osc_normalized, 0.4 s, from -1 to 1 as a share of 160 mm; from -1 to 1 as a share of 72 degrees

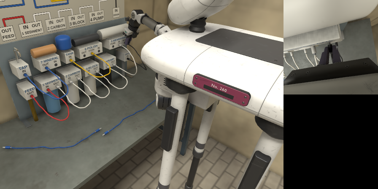R 874 -379 337, 42 -1 -91, -1 -100 0, 12. Base. Camera -154 637 855, 54 -63 -55, -74 -67 3

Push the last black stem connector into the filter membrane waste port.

[0.099, 0.001, 0.002, 0.000, 0.000, 0.000, 1.00, -0.002, 0.001, 0.000]
